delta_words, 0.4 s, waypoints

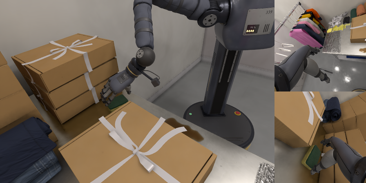R -127 430 545, -30 90 33, -80 -4 -60, 96, tips 15 -12 123, 21 106 124, 4 106 125, -13 107 122, -28 104 102. L 432 117 412, 0 100 0, 8 0 100, 96, tips 15 12 123, 21 -106 124, 4 -106 125, -13 -107 122, -28 -104 102. Camera 498, -6 60 80, 100 10 0

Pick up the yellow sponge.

R left 1 down 5 away 2 tipaway 0 L right 0
